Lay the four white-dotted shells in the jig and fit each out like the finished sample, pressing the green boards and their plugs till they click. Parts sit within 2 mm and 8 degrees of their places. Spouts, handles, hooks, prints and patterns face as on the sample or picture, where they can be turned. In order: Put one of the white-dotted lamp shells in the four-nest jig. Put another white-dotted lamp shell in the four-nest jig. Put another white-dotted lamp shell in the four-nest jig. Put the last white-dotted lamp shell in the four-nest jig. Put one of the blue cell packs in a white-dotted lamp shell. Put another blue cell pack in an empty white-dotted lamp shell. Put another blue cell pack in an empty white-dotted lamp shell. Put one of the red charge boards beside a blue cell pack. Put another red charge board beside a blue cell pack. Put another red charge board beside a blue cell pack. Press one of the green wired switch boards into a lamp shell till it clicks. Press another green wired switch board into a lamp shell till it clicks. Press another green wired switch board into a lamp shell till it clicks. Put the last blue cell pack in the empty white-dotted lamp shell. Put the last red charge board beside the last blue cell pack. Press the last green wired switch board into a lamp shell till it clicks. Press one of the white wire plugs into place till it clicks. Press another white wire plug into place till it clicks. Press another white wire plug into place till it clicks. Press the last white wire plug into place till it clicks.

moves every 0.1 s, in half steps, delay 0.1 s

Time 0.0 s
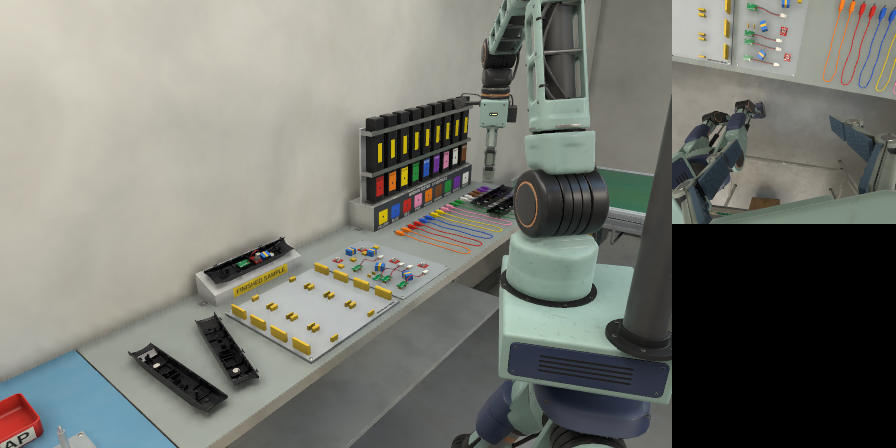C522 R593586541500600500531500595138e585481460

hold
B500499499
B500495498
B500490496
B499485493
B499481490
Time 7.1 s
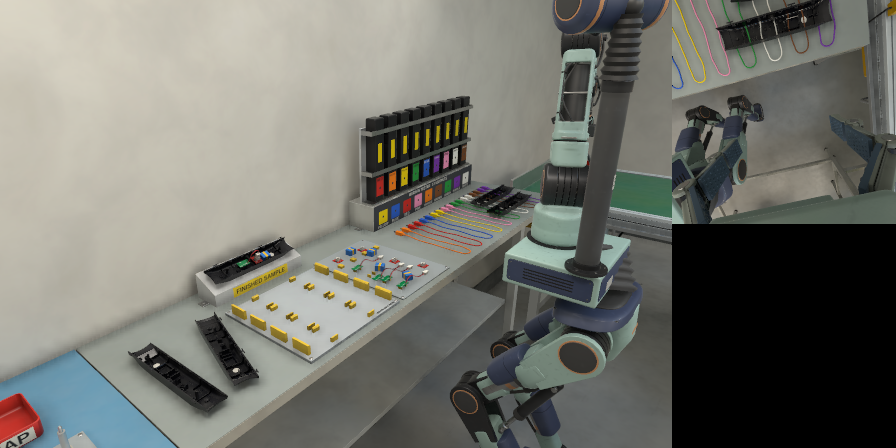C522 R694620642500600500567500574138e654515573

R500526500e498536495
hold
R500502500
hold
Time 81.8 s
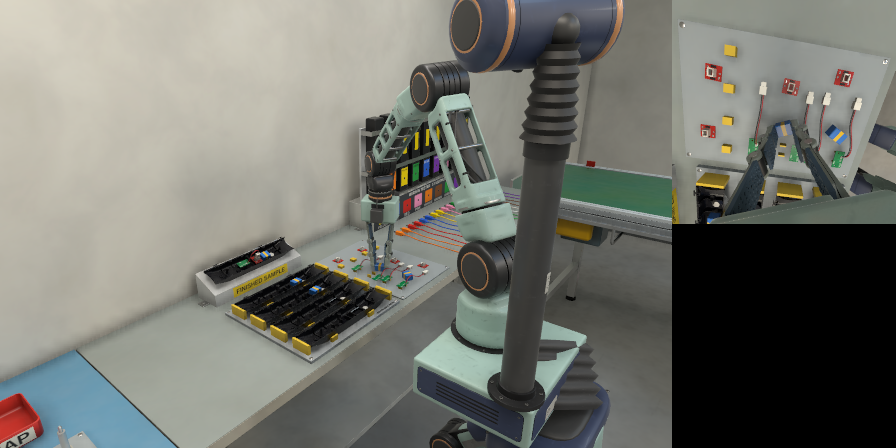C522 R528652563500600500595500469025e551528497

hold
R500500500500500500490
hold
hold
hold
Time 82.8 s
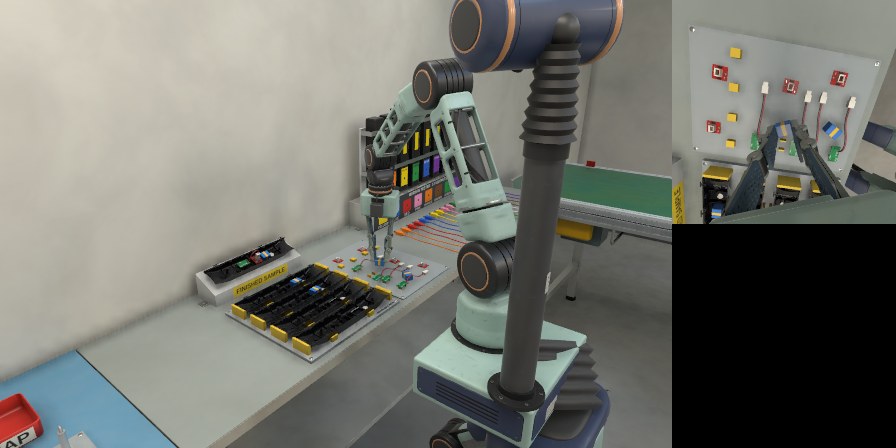C522 R528645561500600500596500472025e553525493

R471454457500470500500
R466478450498464499500
R461492445498462499500
R462498443500462500500
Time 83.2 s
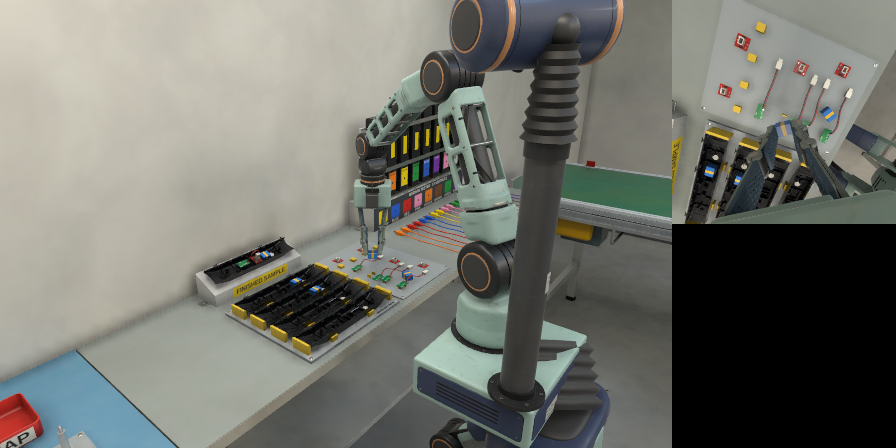C522 R520638551500600500600500497025e554521485

R461498445500462500500
R461500445497460501500
R461500445497460501500
R462500443499462502500
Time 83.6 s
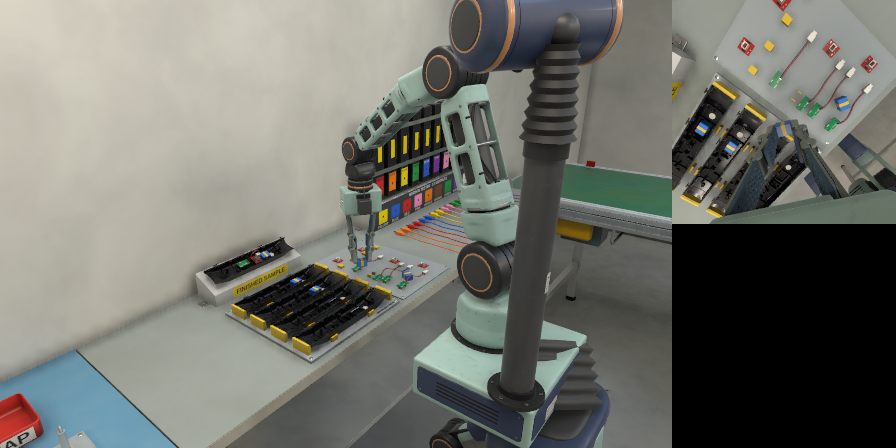C522 R512638539500600500596500526025e555520479

R463500446500462500500
R463500446500460500500
R461502445500460500500
R463504446500462500500
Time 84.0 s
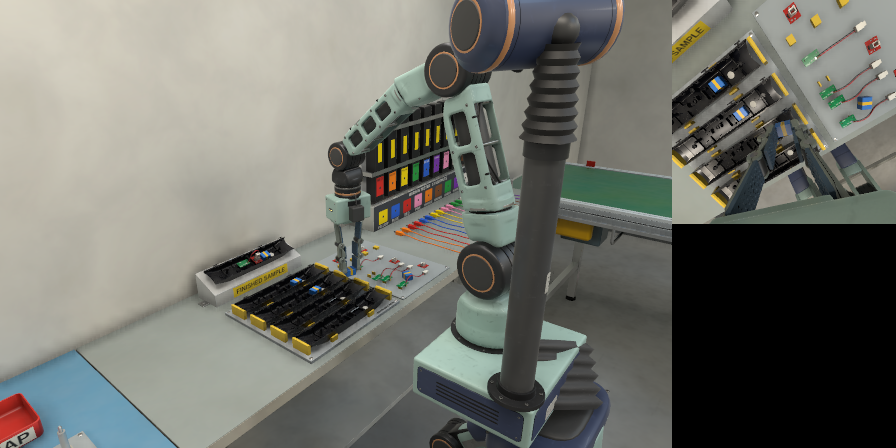C522 R504638527500600500585500553025e555518475

R461510445499462502500
R464518449497464501500
R476532464498476499500
R489540483500488500500
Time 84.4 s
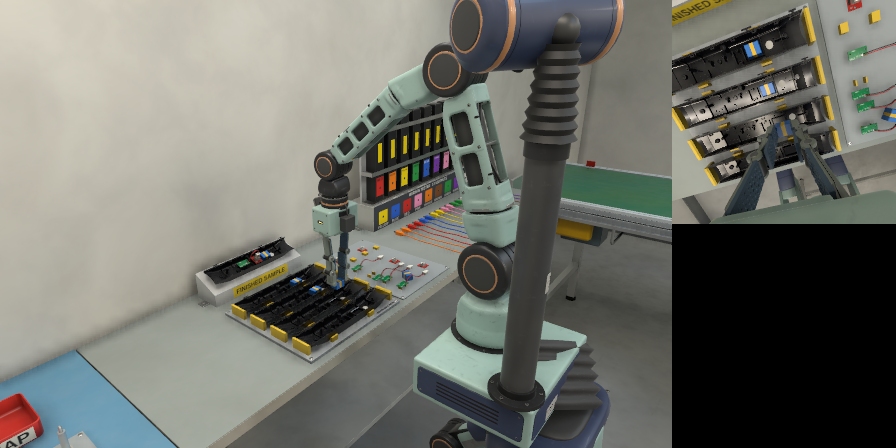C522 R497642517501600500569500572025e552519475

R496530495
R500516500
hold
R502502501
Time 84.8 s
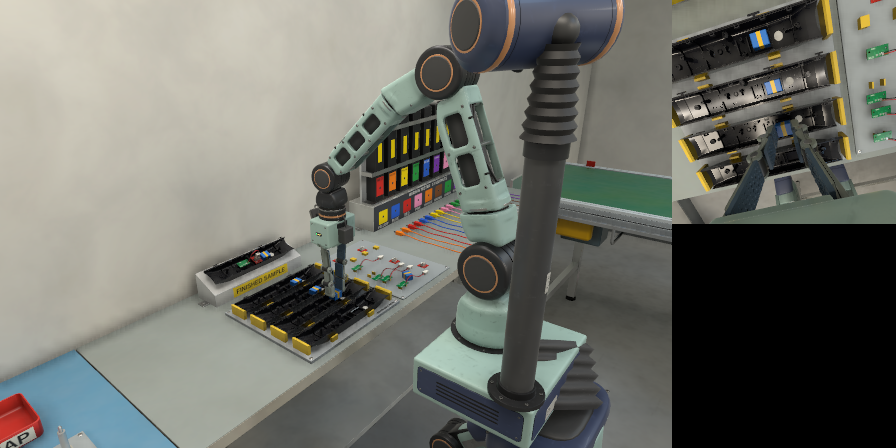C522 R496647516500600500568500574025e550520476

R500500500
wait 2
R500510500e501502512
R500520500
R502522501
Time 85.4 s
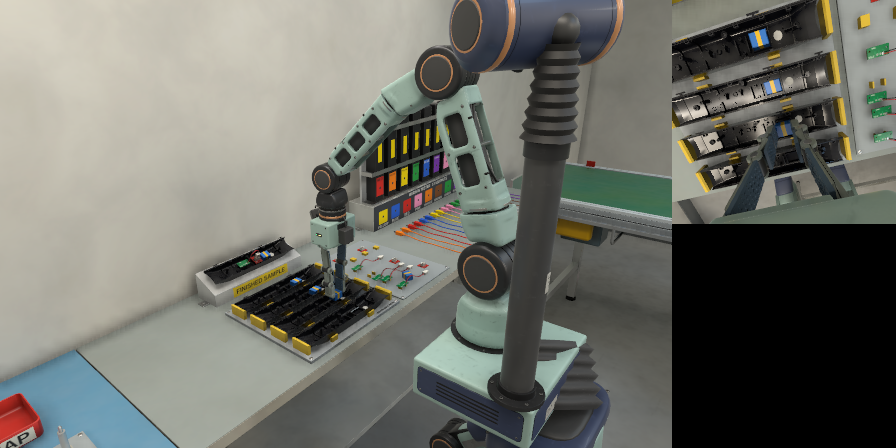C522 R496648516500600500568500573025e550520478

R500514500
R500506500
hold
hold
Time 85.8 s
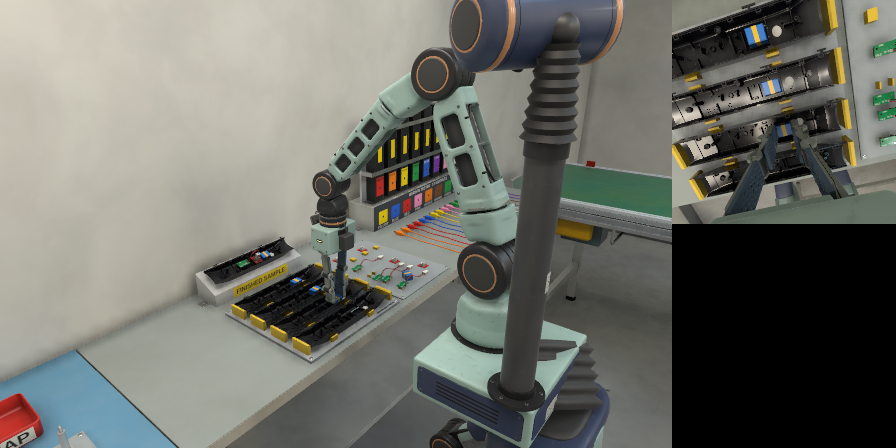C522 R496651516500600500568500573025e549521479

R500500500500500500510
R500500500500500500504
hold
hold
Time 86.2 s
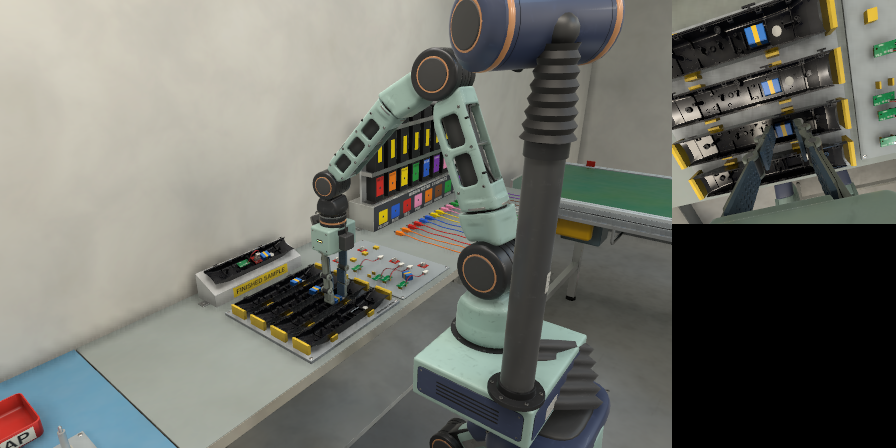C522 R496651516500600500568500573029e549521479

hold
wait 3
R500482500
R501464503500502500500
R500460521500516500500
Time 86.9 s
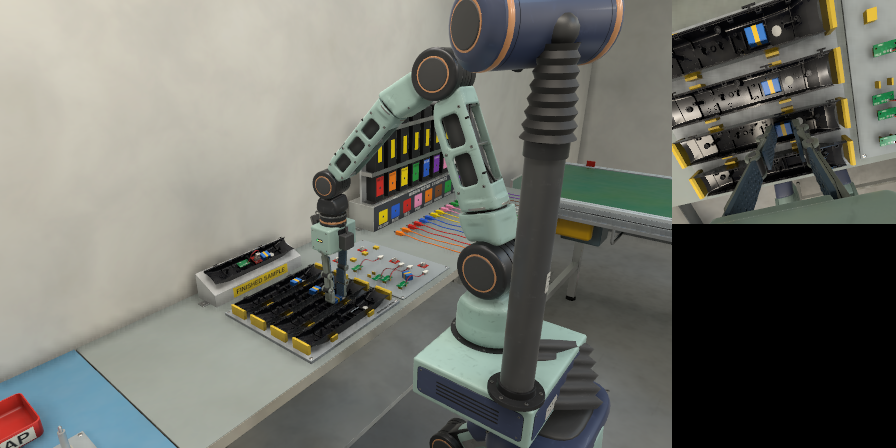C522 R496648516500600500568500573029e551520477

R501468541500528500500
R502480551500534500500
R502490551500538500491
R501496553500538500500
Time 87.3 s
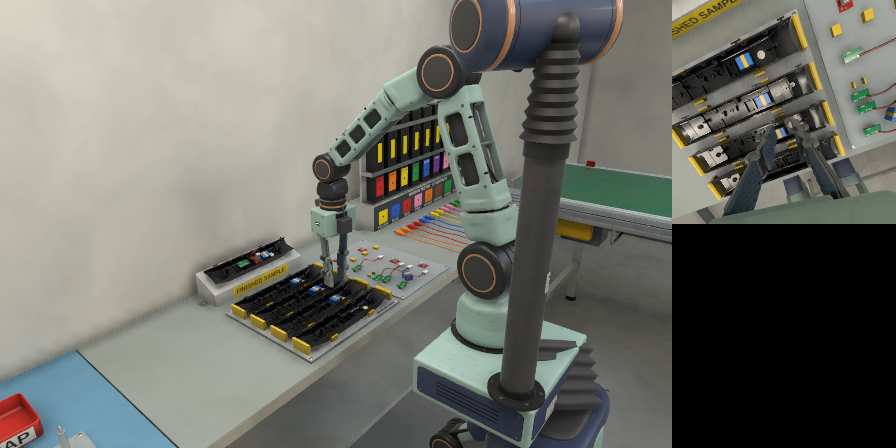C522 R497642525500600500582500558029e551520479

R501498553500538500500
R502500551500536500500
R501500553502536501500
R501500553502536501500
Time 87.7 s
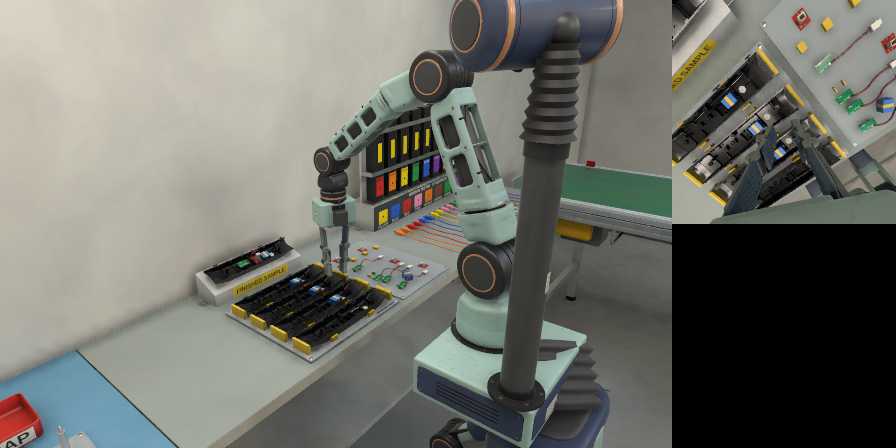C522 R497642536500600500595500532028e548523485

R502500551500538500500
R501500553500538500500
R501500553501536498500
R502500551503536499500
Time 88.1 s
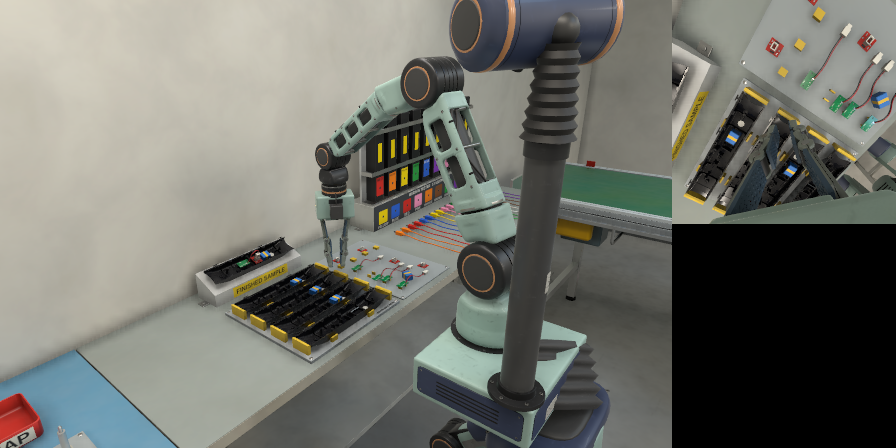C522 R497642548500600500600500504020e544526490

R502502551502536501500
R502500551500536500500
R501500553500538500500
R500500550502538501500
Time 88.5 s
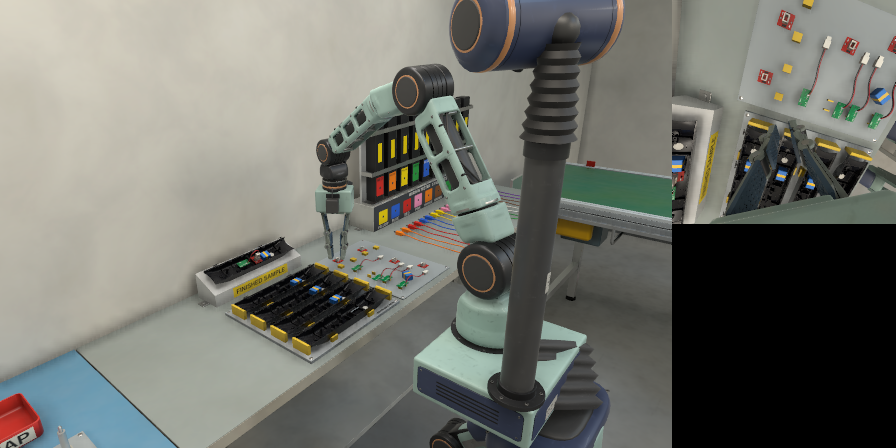C522 R498642559500600500597500477020e541531496

R501500553502536501500
R502502551500536500500
R503506554500538500500
R501510553500538500500
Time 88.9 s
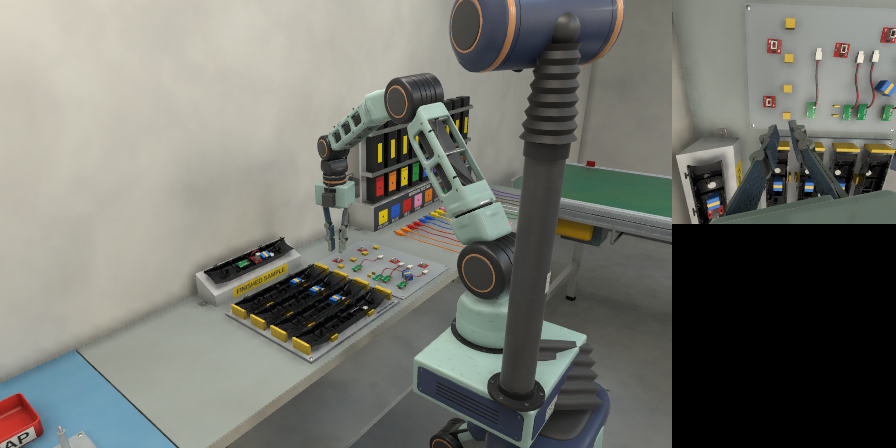C522 R498642570500600500587500450020e538536502

R501516548502534501500
R503530533502524501500
R502538517503512499500
R499530506
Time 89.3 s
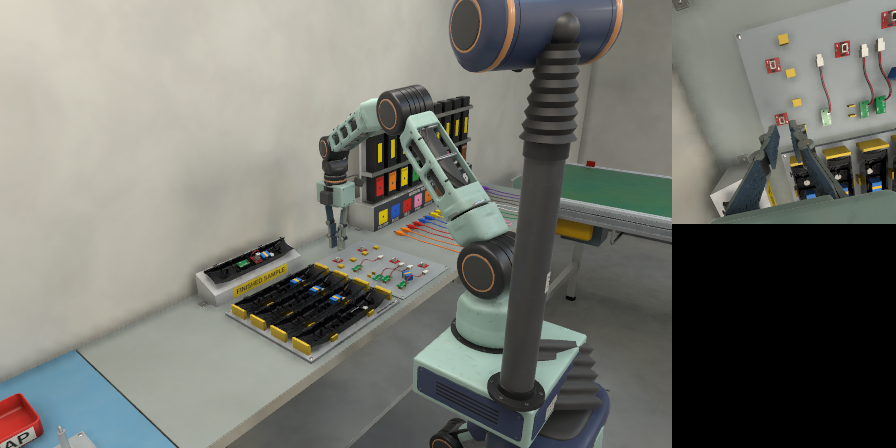C522 R499647579500600500574500433020e535542507

R499514502500500500500
hold
hold
hold
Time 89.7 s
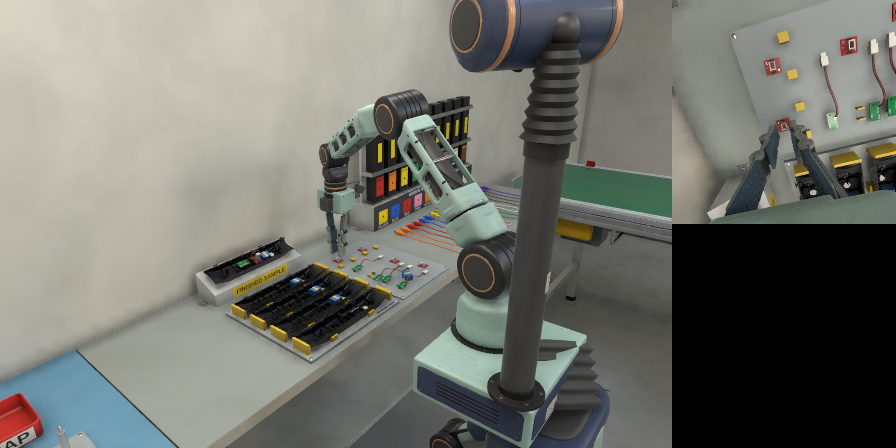C522 R499650580500600500574500432020e534543508

hold
R500502500
hold
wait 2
R501510498
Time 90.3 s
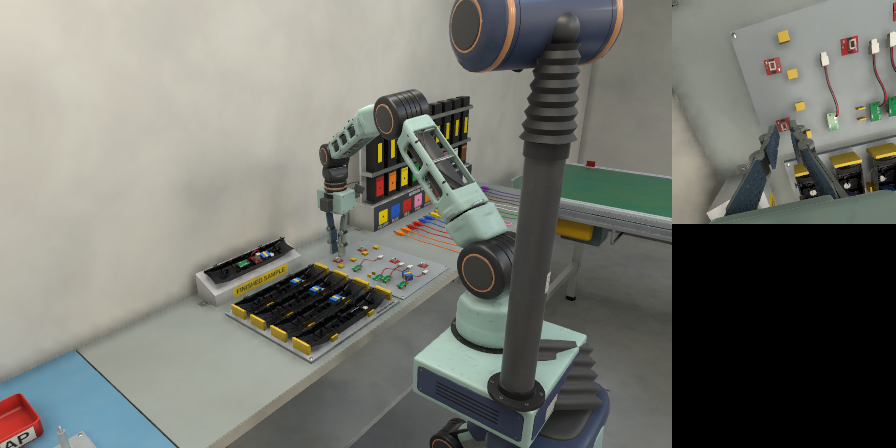C522 R498650579500600500574500432020e534543508

R501520498
R500522500
R499518502
hold
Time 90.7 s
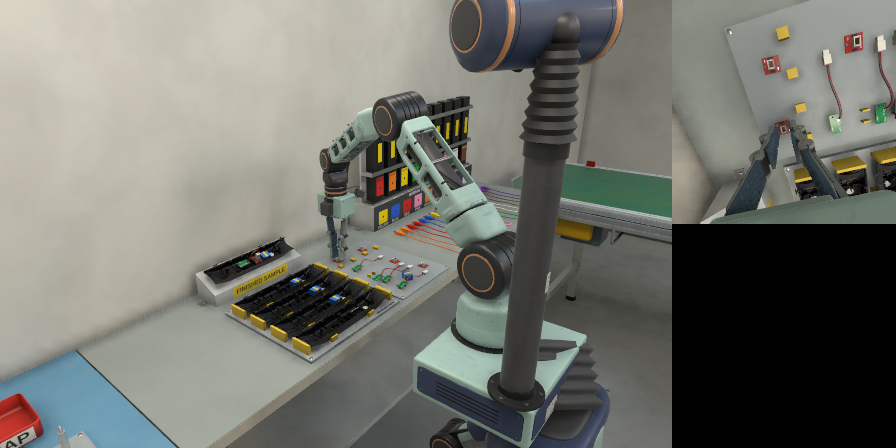C522 R499654579500600500574500432020e533544509

hold
hold
hold
R500500500500502500480
hold
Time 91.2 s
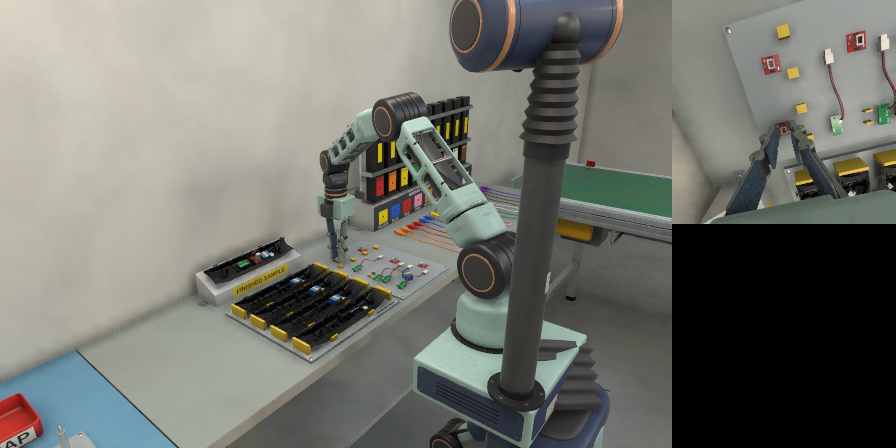C522 R499655579500600500573500432018e533544509

hold
hold
hold
hold
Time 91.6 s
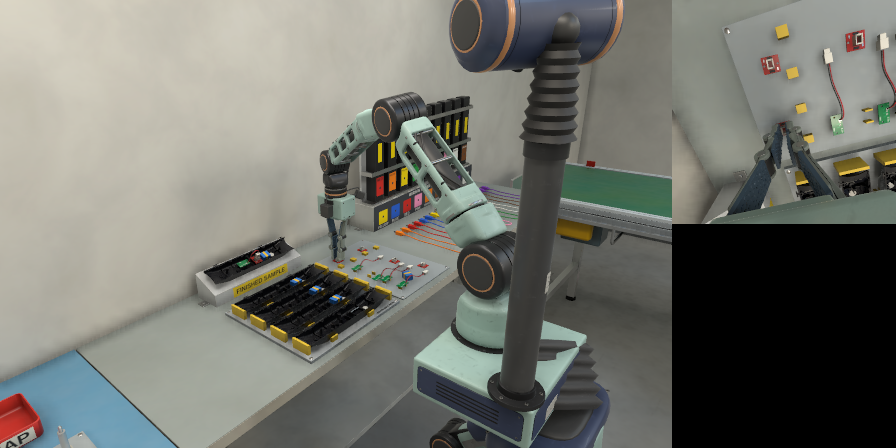C522 R499655579500600500573500432008e533544509

hold
hold
R500484500
R499464497
R494442490
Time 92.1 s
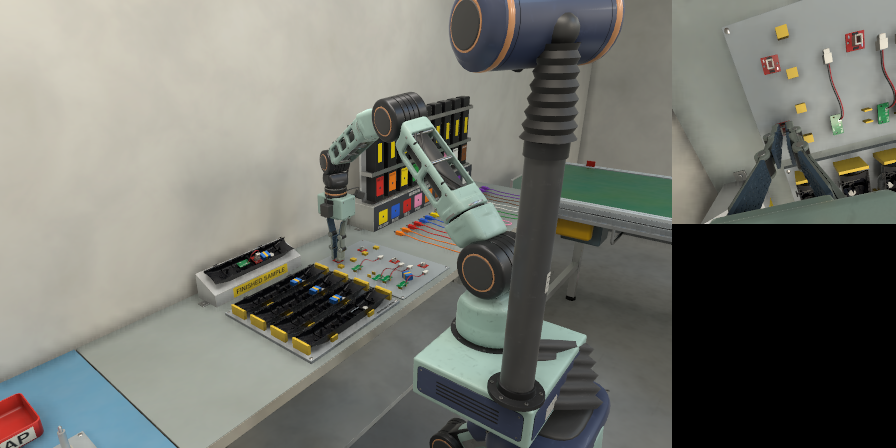C522 R499652579500600500573500432008e534543508

R484434480
R466446457
R453468436
R443488424
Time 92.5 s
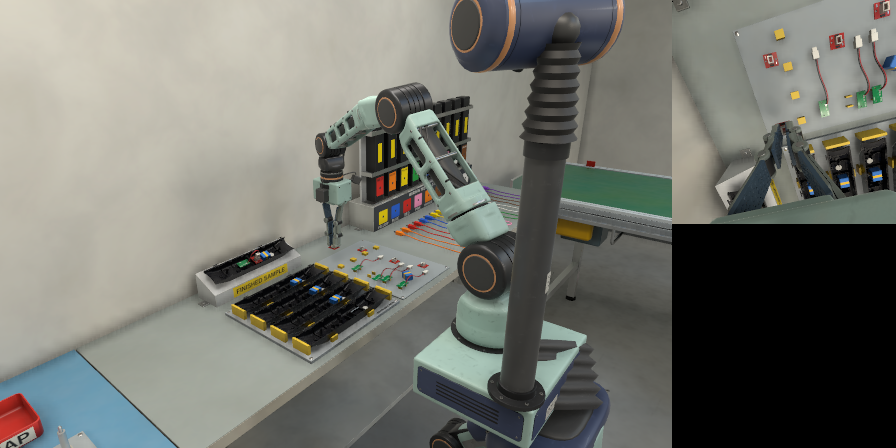C522 R493641572500600501573500432008e534537500

R440496421
R440500421
R440500421497498501500
R440500421
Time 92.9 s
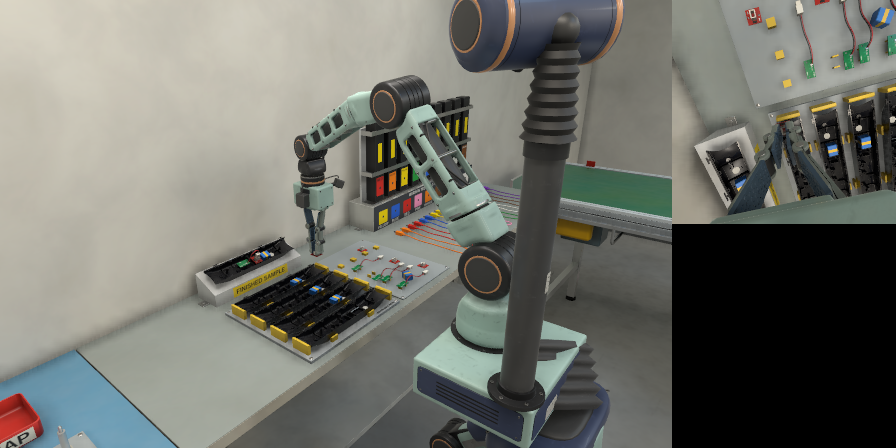C522 R481639555500600501573500432008e530533491

R440504421
R444510427500500500500e484498475
R449520434e483504482
R469530461
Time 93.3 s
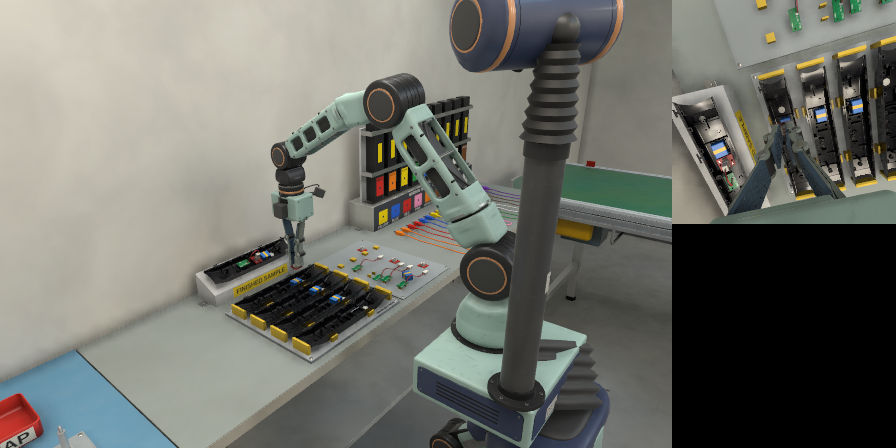C522 R468641539500600500574500432008e526533485

R488536484500500500500
R499528497
R500514500
R500504500
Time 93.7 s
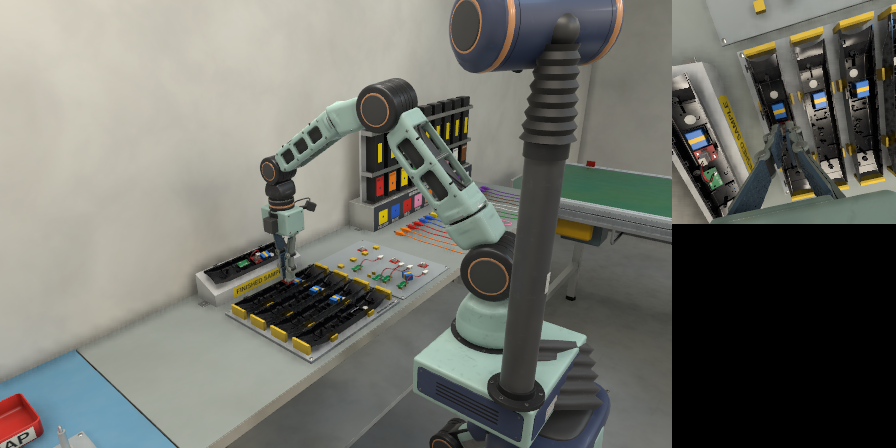C522 R465647535501600500574500432008e524535485

hold
hold
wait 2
R500508500
R500516500
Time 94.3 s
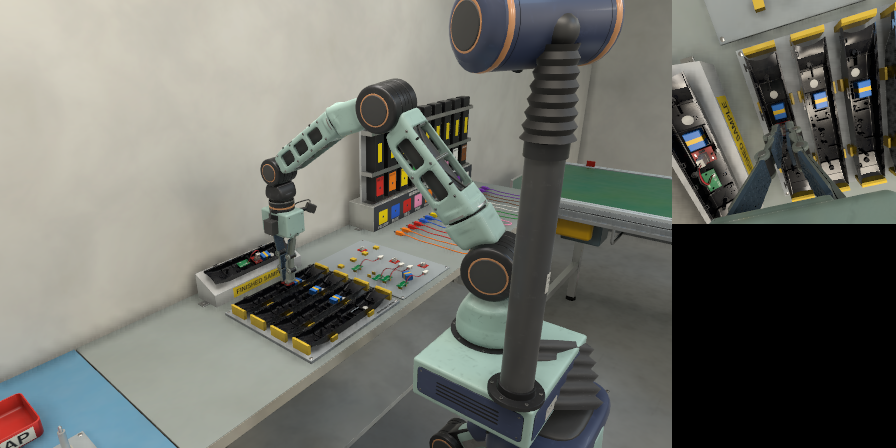C522 R465648535500600500574500432008e524535486

R500516500
R499510502
hold
hold
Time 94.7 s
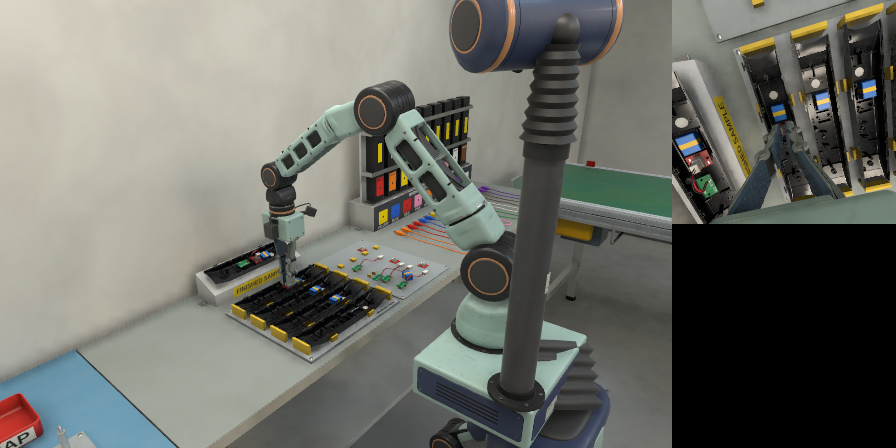C522 R465651535500600500574500432008e523536486

R500500500
hold
R500500500501500498510
R500500500501500498505
hold
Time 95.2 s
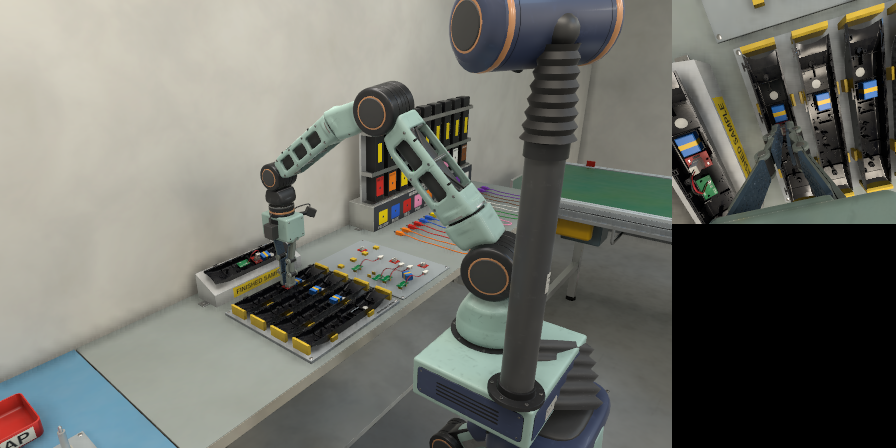C522 R465650535501600501574500432013e523536486

hold
hold
hold
R500482500
R504464505
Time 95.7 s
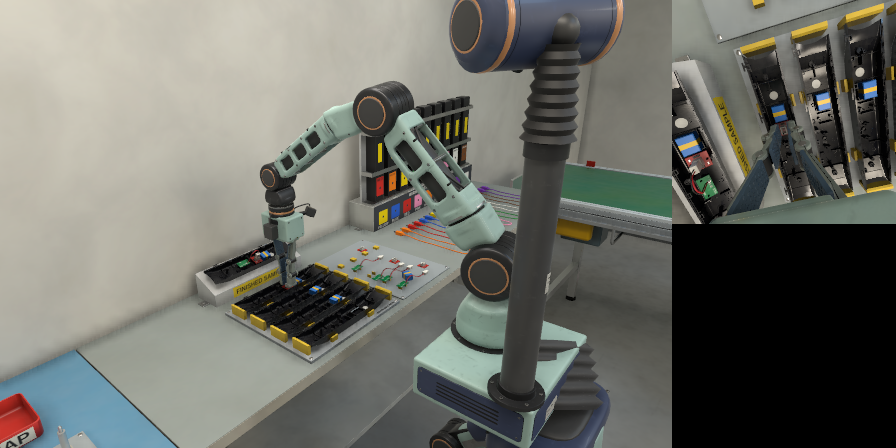C522 R465649535501600501574500432013e523536486

R527458530
R550468559500500500506
R566480576499502502500
R568492580
